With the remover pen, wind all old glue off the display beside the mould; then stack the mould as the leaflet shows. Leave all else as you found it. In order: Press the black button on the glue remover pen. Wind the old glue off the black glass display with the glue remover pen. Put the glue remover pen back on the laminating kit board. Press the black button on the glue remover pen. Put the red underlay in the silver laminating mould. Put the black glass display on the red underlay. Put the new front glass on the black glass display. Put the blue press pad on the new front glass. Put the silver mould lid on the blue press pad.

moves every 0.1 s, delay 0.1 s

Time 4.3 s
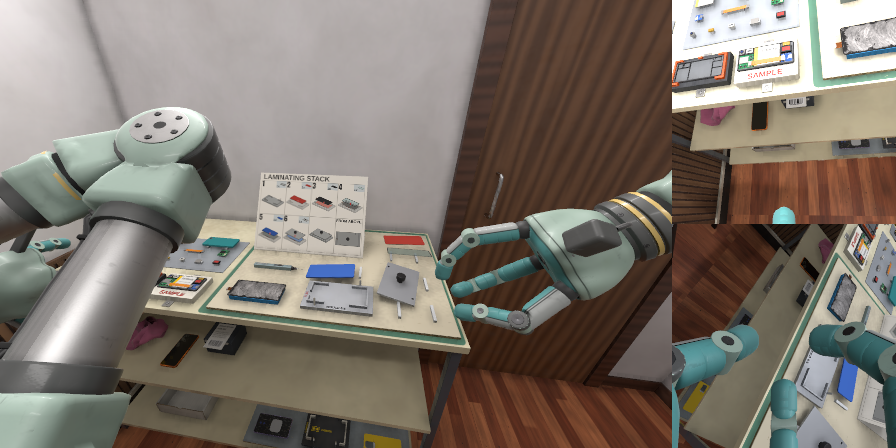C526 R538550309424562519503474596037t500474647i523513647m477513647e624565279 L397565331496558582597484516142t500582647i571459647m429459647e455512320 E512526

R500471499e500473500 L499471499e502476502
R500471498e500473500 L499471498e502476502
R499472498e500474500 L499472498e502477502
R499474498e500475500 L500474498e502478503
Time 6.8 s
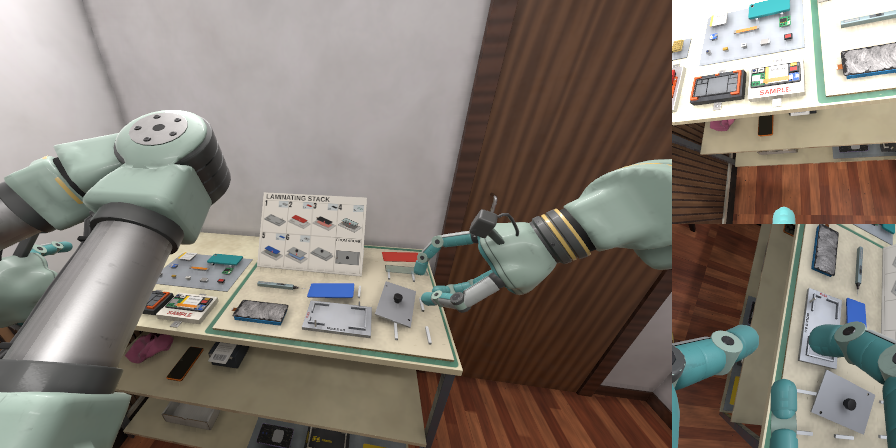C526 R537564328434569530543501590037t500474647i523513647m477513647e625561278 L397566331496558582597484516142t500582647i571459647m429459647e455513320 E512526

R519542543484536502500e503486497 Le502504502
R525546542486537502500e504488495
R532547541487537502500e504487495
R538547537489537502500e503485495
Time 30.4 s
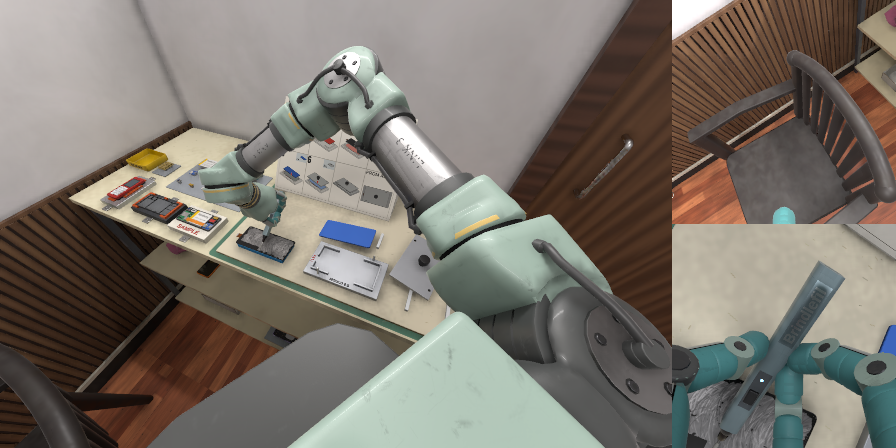C547 R459619374516583554593505464009t500481646i506507643m494507644e509531346 L354559230439558555557484581142t500582647i571459647m429459647e402505263 E467547

R507499496
R507499497
R508498497
R508498497
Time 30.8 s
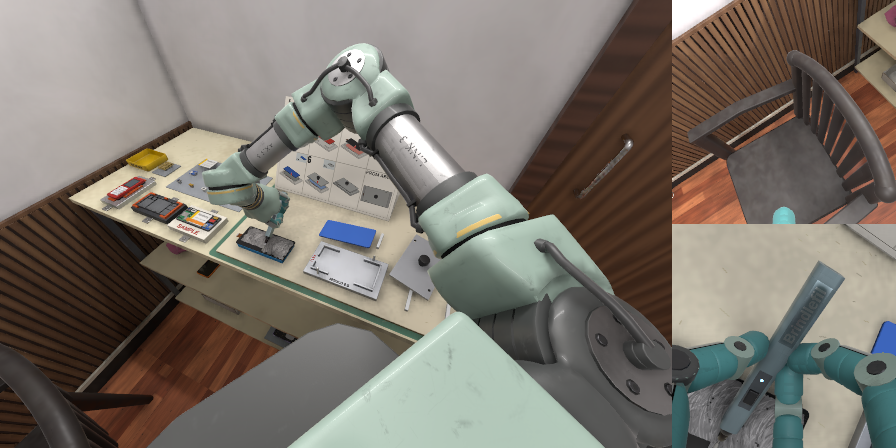C547 R461619373516583554593506464009t500481646i506507643m494507644e510531346 L354559230439558555557484581142t500582647i571459647m429459647e402505263 E467547

R508499496
R508499496
R508499496
R507498497
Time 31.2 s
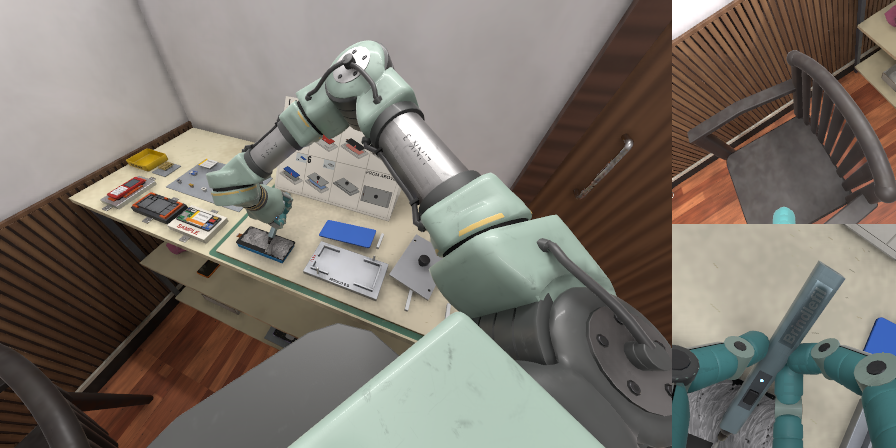C547 R463619372516583554593505464009t500481646i506507643m494507644e512530347 L354559230439558555557484581142t500582647i571459647m429459647e402505263 E467547

R507499497
R507499497
R508499496
R508498496
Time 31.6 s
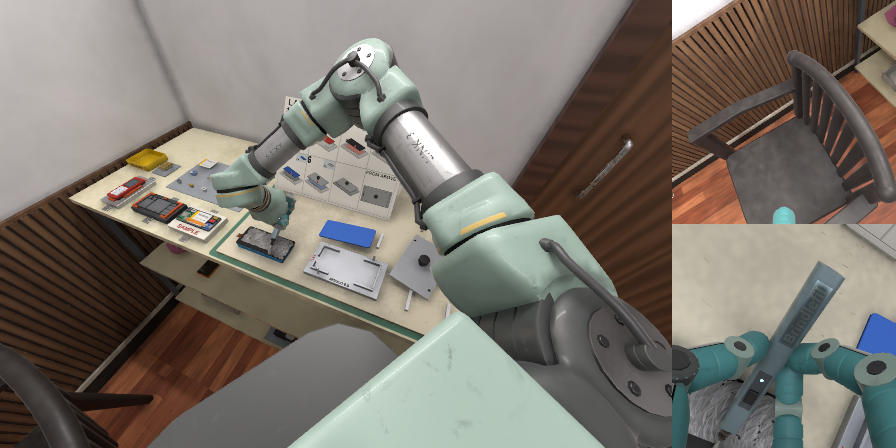C547 R465619372516583554593505464009t500481646i506507643m494507643e513530347 L354559230439558555557484581142t500582647i571459647m429459647e402505263 E467547

R508498496
R507498497
R507499497
R507499497
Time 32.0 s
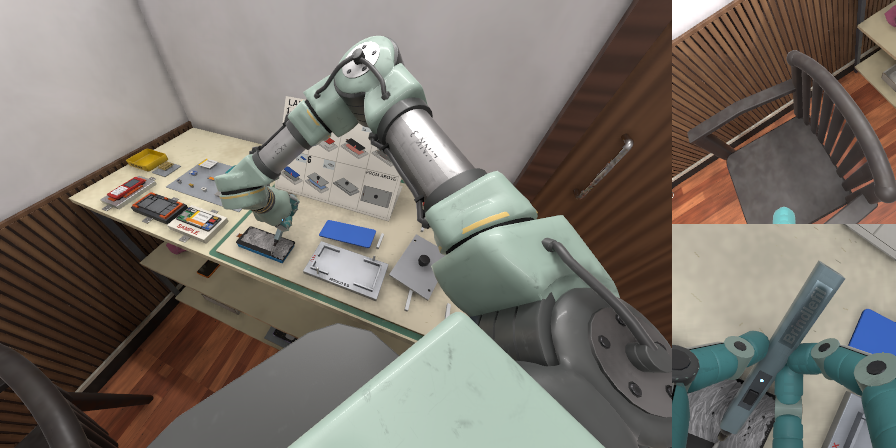C547 R467619371516583554593506464009t500481646i506507643m494507644e515529347 L354559230439558555557484581142t500582647i571459647m429459647e402505263 E467547

R507499496
R507498496
R508498496
R508498497
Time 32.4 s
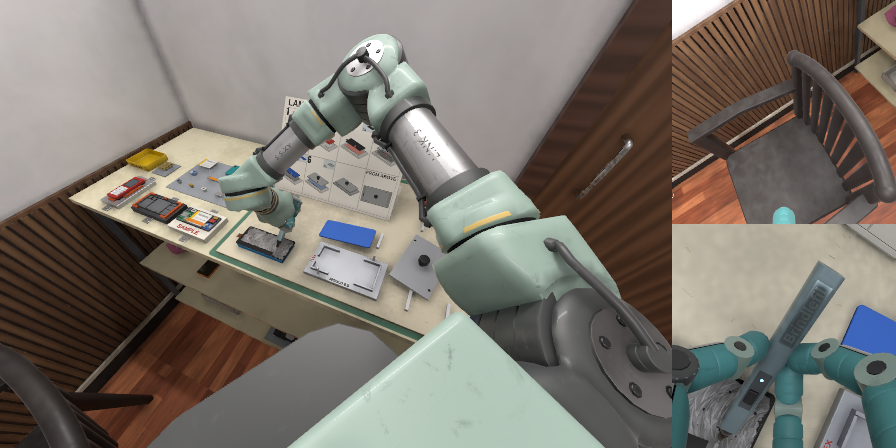C547 R469619370516583554593505464009t500481646i506507643m494507644e516529348 L354559230439558555557484581142t500582647i571459647m429459647e402505263 E467547

R508499497
R507499497
R507499496
R507499496
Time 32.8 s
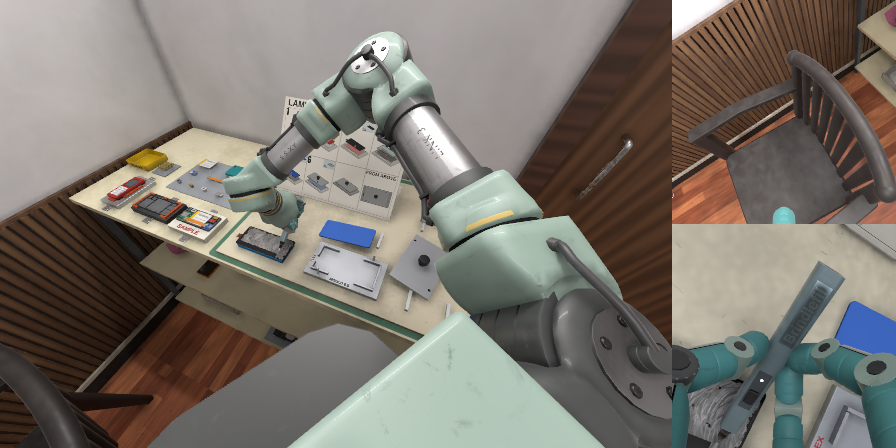C547 R471619369516583554593506464009t500481646i506507643m494507644e518528348 L354559230439558555557484581142t500582647i571459647m429459647e402505263 E467547

R508499496
R508499497
R508499497
R507498497
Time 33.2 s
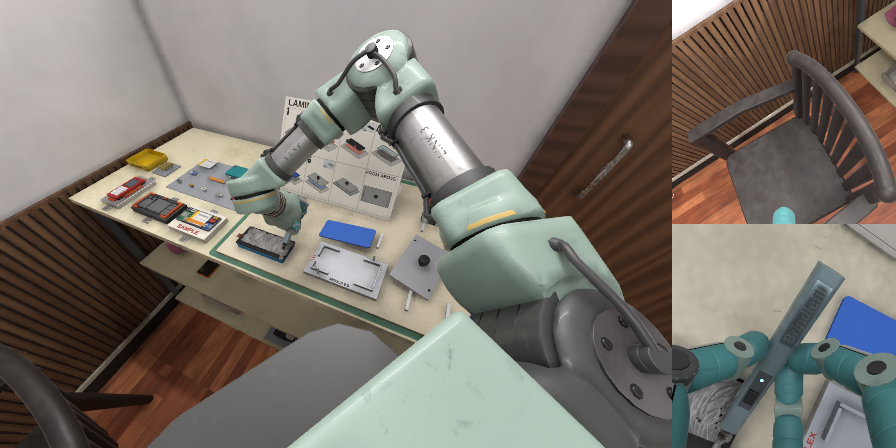C547 R473619368516583554593505464009t500481646i506507643m494507644e520528348 L354559230439558555557484581142t500582647i571459647m429459647e402505263 E467547

R507498497
R507498502
R507499507m508491494
R506499508
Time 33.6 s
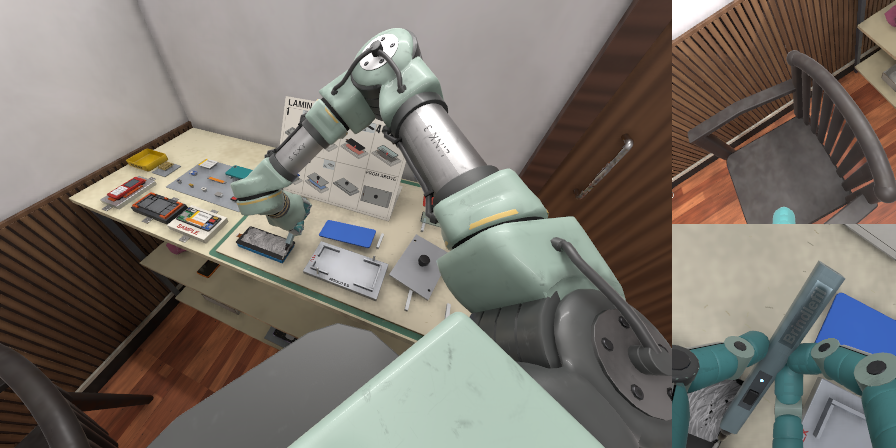C547 R475619368516583554593505464009t500481646i506507643m494507644e521528349 L354559230439558555557484581142t500582647i571459647m429459647e402505263 E467547

hold
hold
hold
L501499499
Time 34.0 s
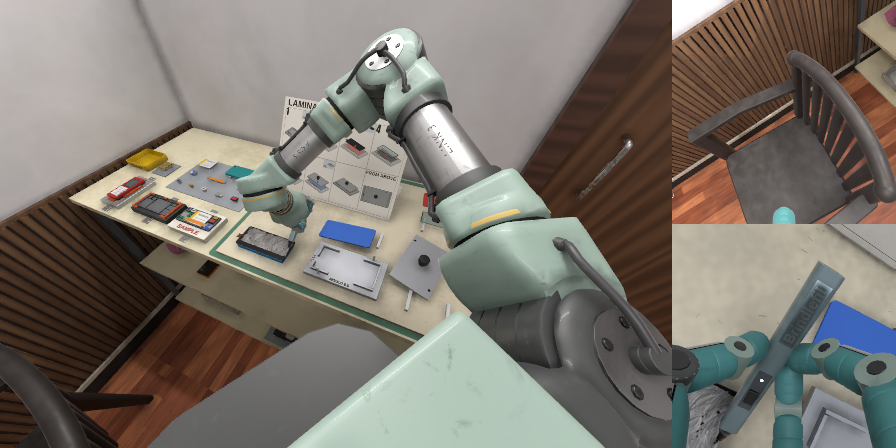C547 R476619370516583554593505464009t500481646i506507643m494507643e522528349 L354559230439558555557484581142t500582647i571459647m429459647e401505263 E467547

hold
hold
hold
R500499499
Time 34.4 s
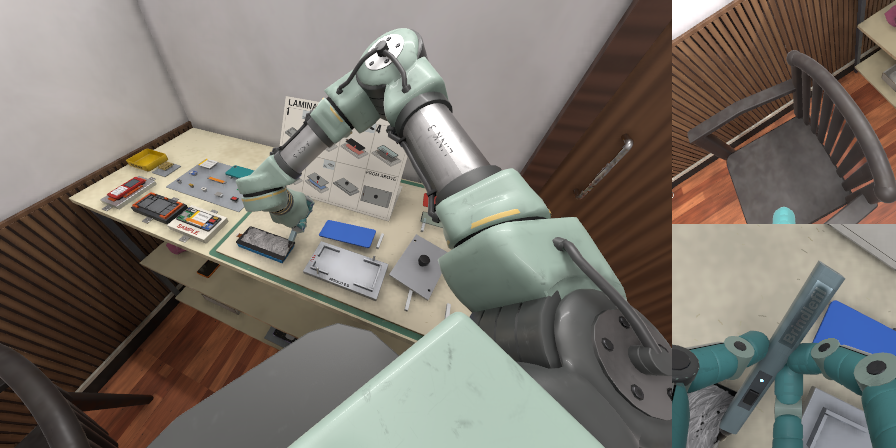C547 R476619370516583554593505464009t500481646i506507643m494507644e522528349 L354559230439558555557484581142t500582647i571459647m429459647e402506263 E467547

hold
hold
hold
hold
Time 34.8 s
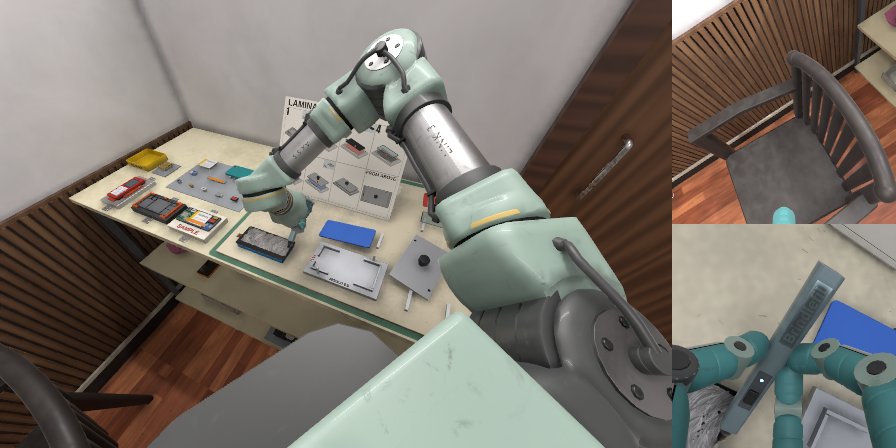C547 R476619370516583554593505464009t500481646i506507643m494507643e522528349 L354559230439558555557484581142t500582647i571459647m429459647e402506263 E467547

hold
hold
hold
hold
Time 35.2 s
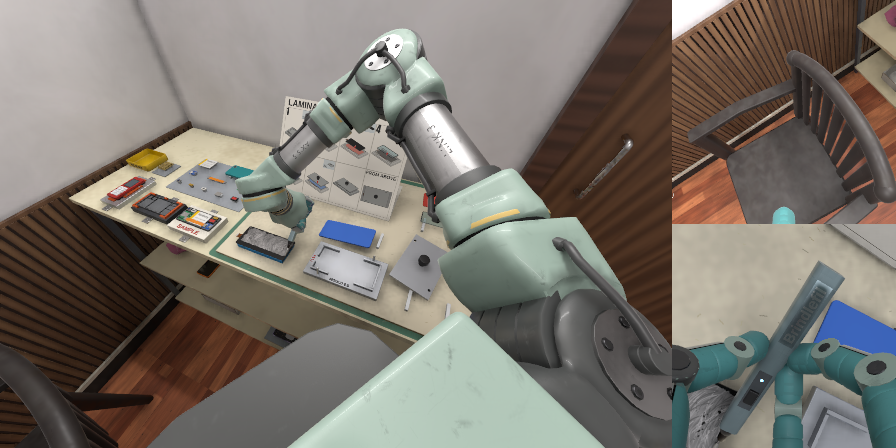C547 R476619370516583554593505464009t500481646i506507643m494507643e522528349 L354559230439558555557484581142t500582647i571459647m429459647e402506263 E467547

hold
R499498500
R497498501
R495498502
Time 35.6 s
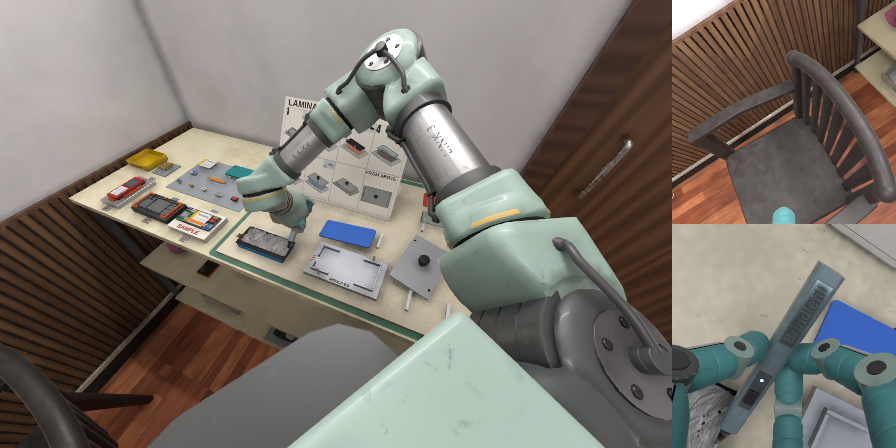C547 R476619370516583554593505464009t500481646i506507643m494507644e522528349 L354559230439558555557484581142t500582647i571459647m429459647e402506263 E467547

R495499502
R495499502
R495499502
R495498501
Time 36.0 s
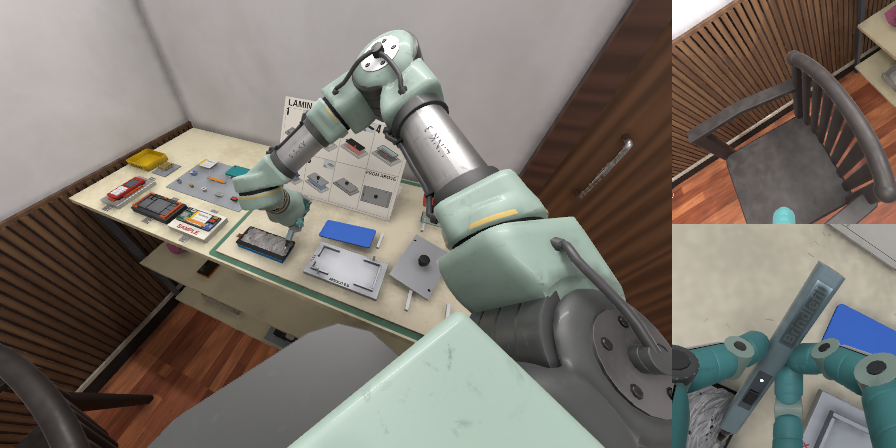C547 R474619371516583554593505464009t500481646i506507643m494507644e520528349 L354559230439558555557484581142t500582647i571459647m429459647e402506263 E467547

R495498501
R495499502
R495499502
R495499502
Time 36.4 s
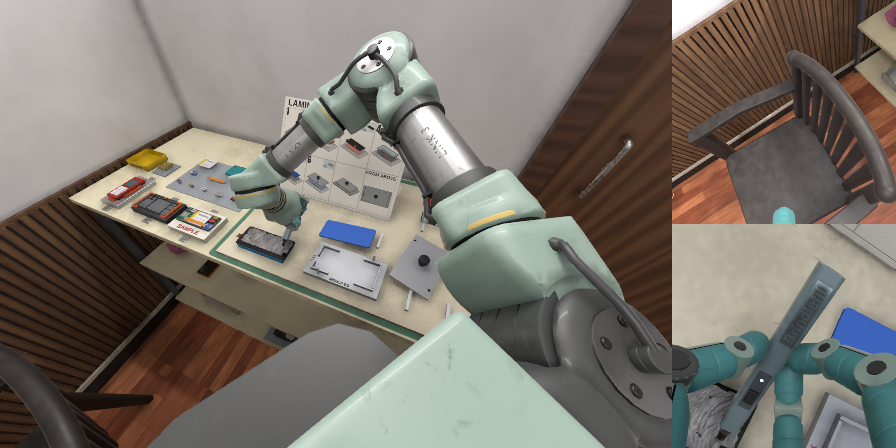C547 R472619371516583554593505464009t500481646i506507643m494507644e519529349 L354559230439558555557484581142t500582647i571459647m429459647e402506263 E467547

R495498502
R495499502
R495499502
R495499502
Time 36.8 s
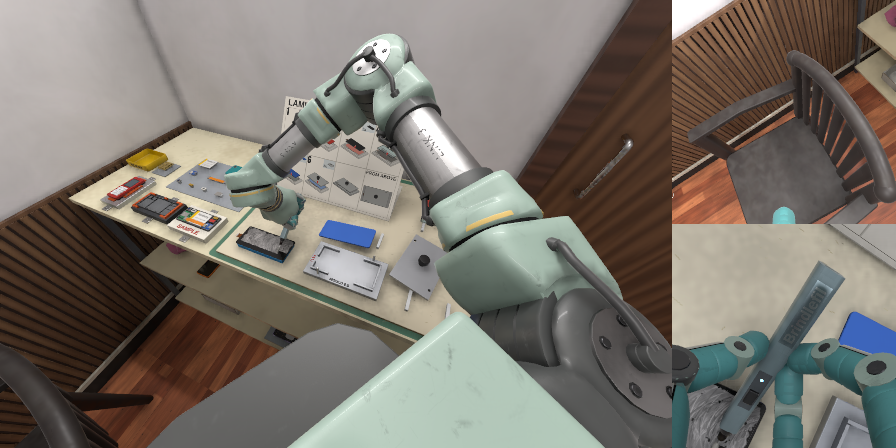C547 R470619372516583554593505464009t500481646i506507643m494507643e518529348 L354559230439558555557484581142t500582647i571459647m429459647e402506263 E467547

R495498502
R495498502
R495498502
R495498502
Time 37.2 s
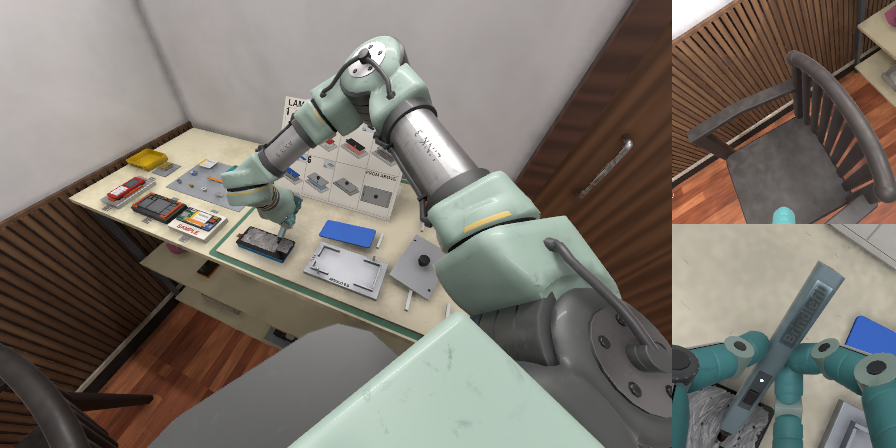C547 R468619373516583554593505464009t500481646i506507643m494507644e516530348 L354559230439558555557484581142t500582647i571459647m429459647e402506263 E467547

R495499502
R495499501
R495499501
R495498502
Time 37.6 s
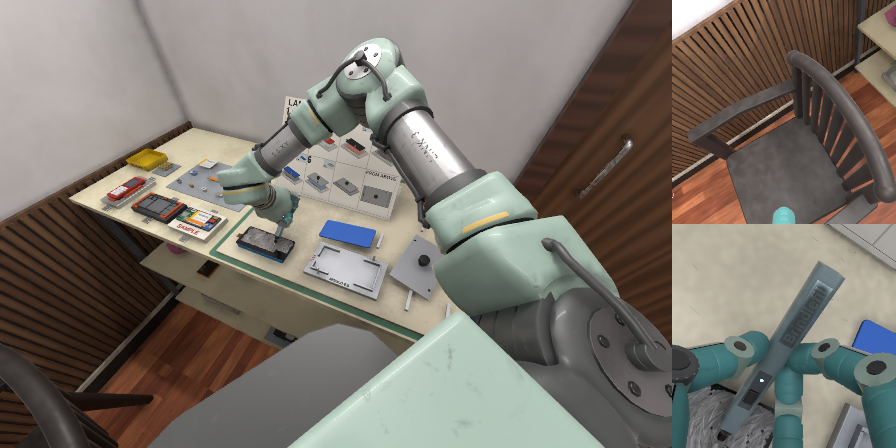C547 R466619374516583554593505464009t500481646i506507643m494507643e515530347 L354559230439558555557484581142t500582647i571459647m429459647e402506263 E467547

R495499502
R495499502
R495499502
R495498502
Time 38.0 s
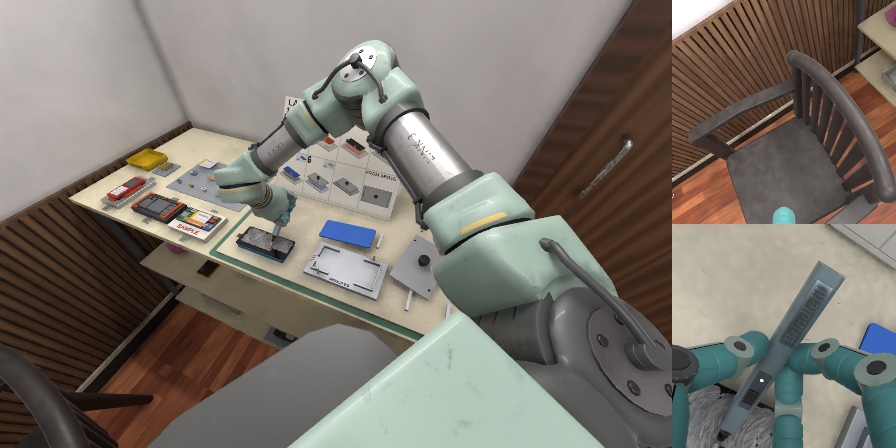C547 R464619375516583554593505464009t500481646i506507643m494507643e513531347 L354559230439558555557484581142t500582647i571459647m429459647e402505263 E467547

R496498502
R496498502
R495499502
R495499501
